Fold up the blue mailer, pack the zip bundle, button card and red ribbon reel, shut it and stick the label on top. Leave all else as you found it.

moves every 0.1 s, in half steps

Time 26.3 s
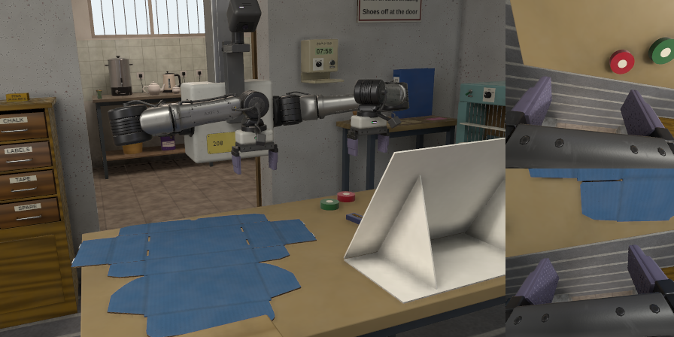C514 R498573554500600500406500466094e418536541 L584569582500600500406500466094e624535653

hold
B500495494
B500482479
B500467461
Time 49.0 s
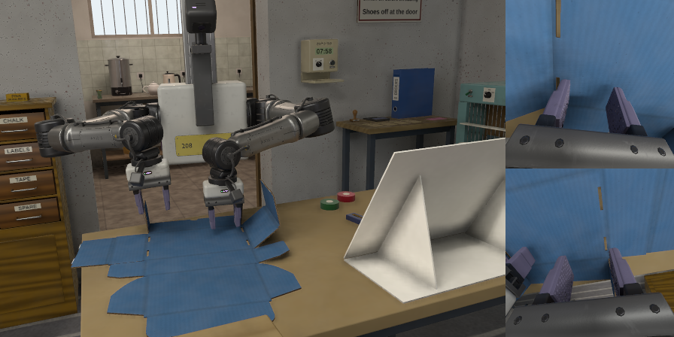C514 R436582500507600502402507482050e367544548 L478597512500600500402500482051e539539565

R442540371498500500500 L517510400
R445540379 L511522429
R456544402 L508530462
R469552428 L506534485e485516496
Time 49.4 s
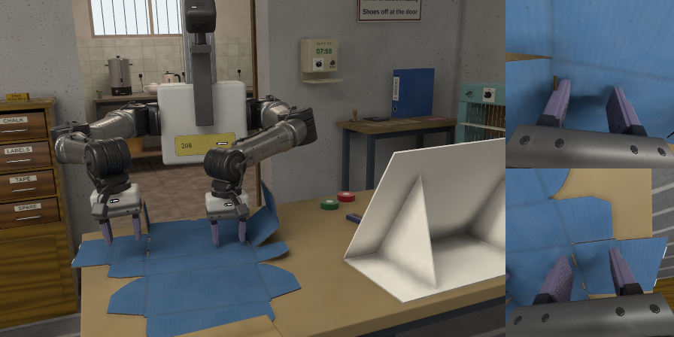C514 R425590475507600502402508482050e379547545 L481601496500600501402500482051e528544562

R483552458 L502530498e494508499
R493544483 L498522502
R497528496 L498522502
hold
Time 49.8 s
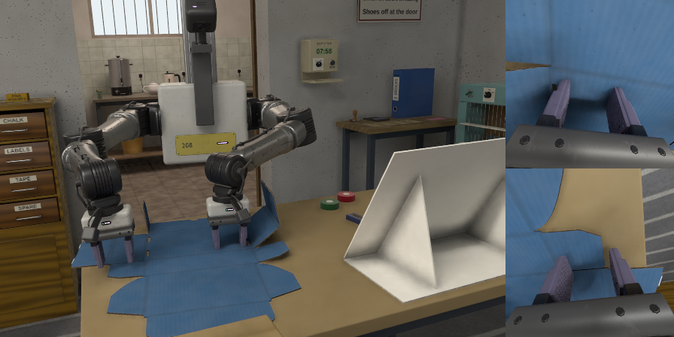C514 R423599470507600502402507482050e386551544 L481603496500600500402500482051e528544562

hold
hold
hold
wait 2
R499500504
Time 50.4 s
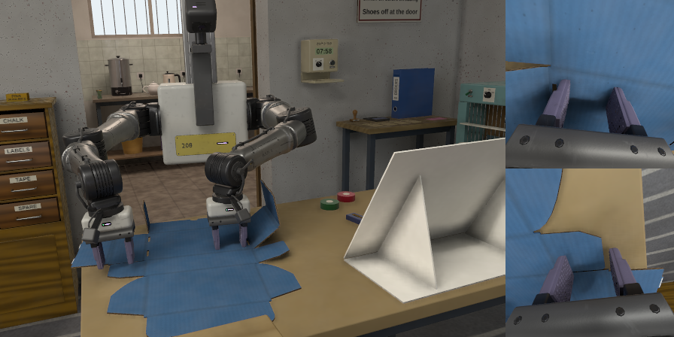C514 R423599470507600501402507482050e386551544 L481603496500600500402500482051e528545562

hold
R496502503
hold
hold
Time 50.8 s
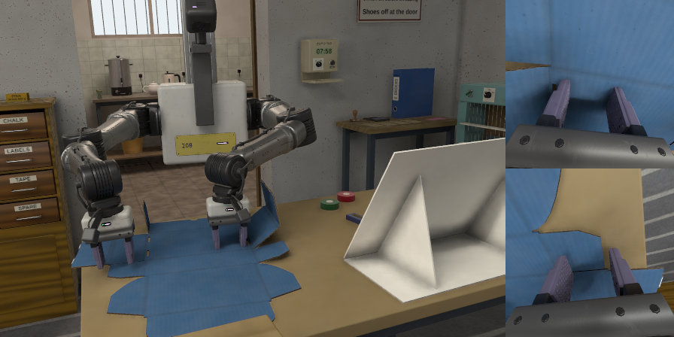C514 R423599470507600501402507482050e385551544 L481603496500600500402500482051e528545562

R500516502
R505530503
R513526504
R517510505
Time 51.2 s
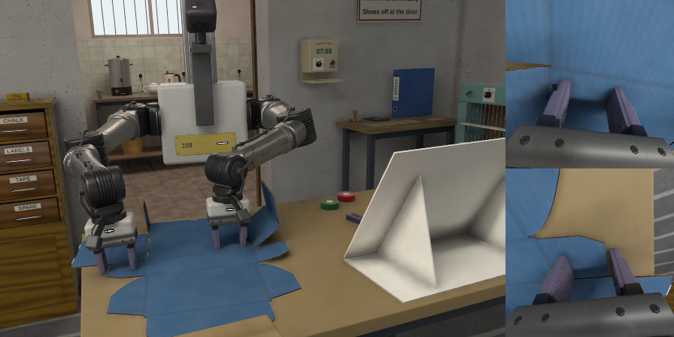C514 R424603470507600501402507482051e386553544 L481603496500600500402500482051e528545562

R515502504
R509496503
R507488503
R509478503e498480500
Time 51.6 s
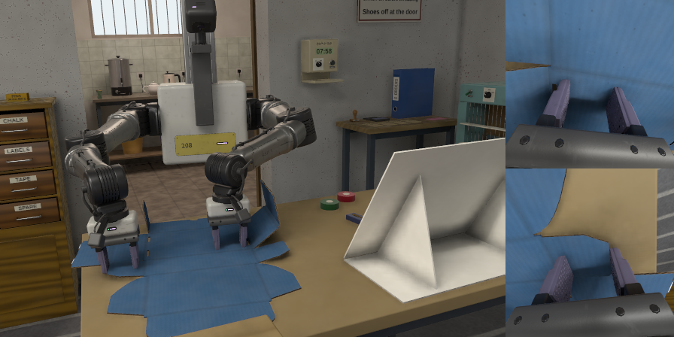C514 R425601470506600501402506482052e387553544 L481603496500600500402500482051e528545562

R513470504
R517462505
R528458508
R536456509
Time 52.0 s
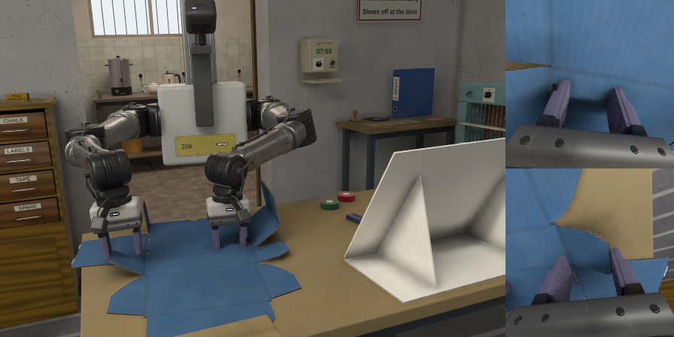C514 R427593471506600501402506482052e387548543 L481603496500600500402500482051e528545562

R548460511
R559468513
R569480514
R573494515
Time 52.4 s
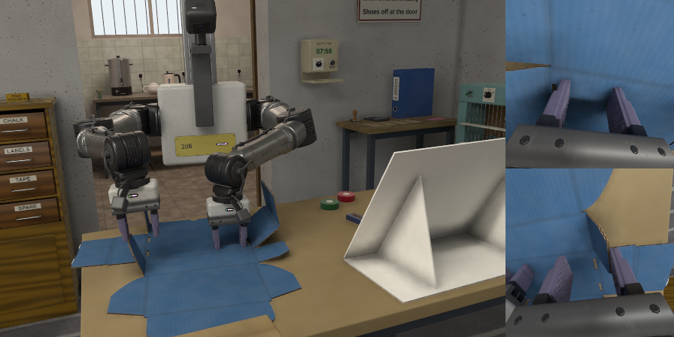C514 R438585473505600501402506483051e394543543 L481603496500600500402500482051e528545562

R579514516497500496500
R579534516495500495500
R569554514491500495500
R554568510489500496500
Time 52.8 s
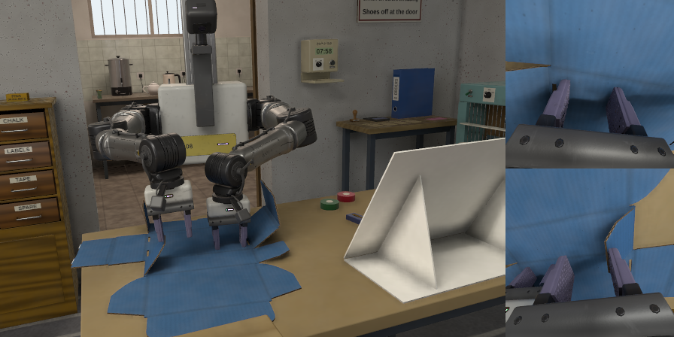C514 R455590476507600497402506483050e403545543 L481603496500600500402500482051e527545562

R531574505491500497500e507534503
R525556504493498497500e507522503
R509518503
R494476501502500500500
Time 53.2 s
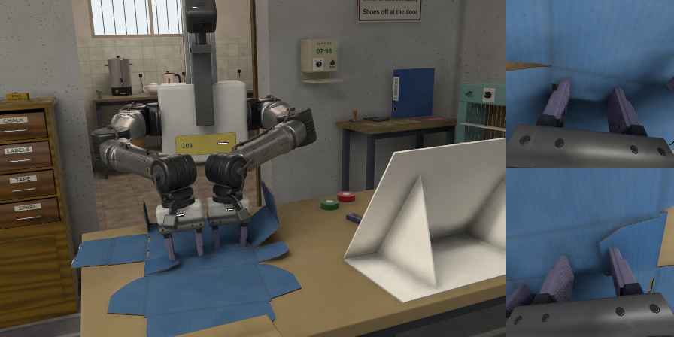C514 R458598476508599493402507482050e404550543 L481603496500600500402500482051e527545562

R480432499
R472412502504500499500
R450422528506500501500
R424450556508500501500
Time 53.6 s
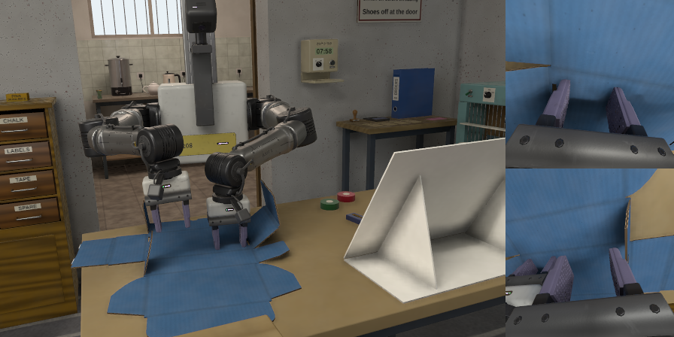C514 R451582479508600497402507483050e397543543 L481603496500600500402500482051e528545562

R397476579508498501500e352488513 L498524502
R380494586508498501500e343496529
R364516564e356510537
R353532531e375518544
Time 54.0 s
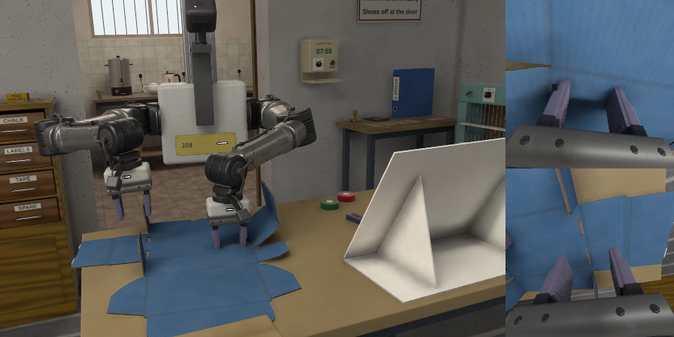C514 R425582493507600500402507482050e366542548 L481603496500600500402500482051e528544562

R350540509
R356544500
R393552501
R435564500
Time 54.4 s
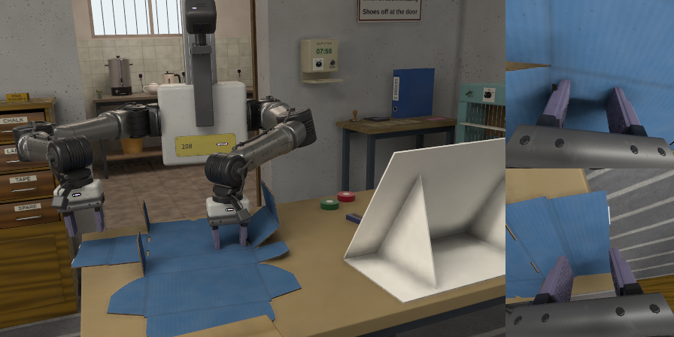C514 R399592493508600501402508482050e347547557 L481603496500600500402500482051e528545562

R474556500
R492540501
R498520502500500502500
R498508502
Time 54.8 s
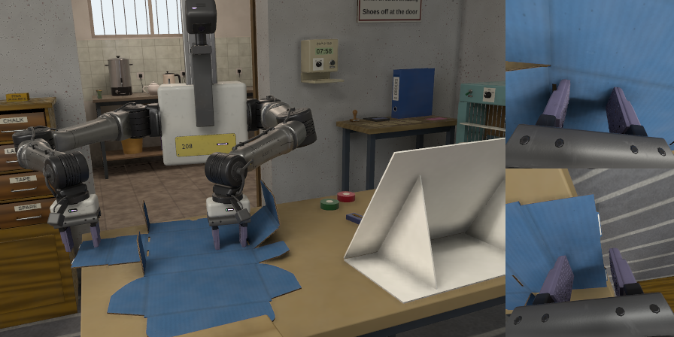C514 R397599493507600501402507482050e345551558 L481603496500600500402500482051e528545562

hold
hold
R502516502
R507530503e507506495
R513526504
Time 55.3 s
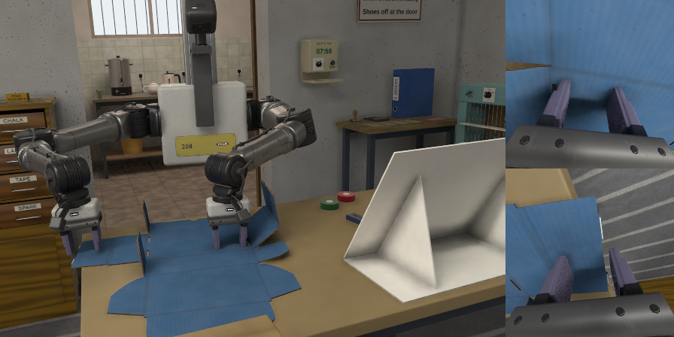C514 R398602493507600501402507482050e346552558 L481603496500600500402500482051e528545562

R517508503
R513498504
R507494503
R507486503
